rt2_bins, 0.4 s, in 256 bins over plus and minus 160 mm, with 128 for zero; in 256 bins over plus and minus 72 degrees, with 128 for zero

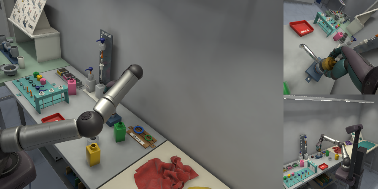R 615 -83 146, 0 0 -100, -3 100 0, 45, tips 17 15 124, 24 75 125, 6 75 126, -10 41 57, -22 41 51. Base. Camera -160 -702 857, 72 41 -55, 56 -82 13

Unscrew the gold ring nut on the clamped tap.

0 128 127 128 128 128 86 99 127 124 128 128 135 128 128 136 128 128 128 132 129 126 130 128 128 128
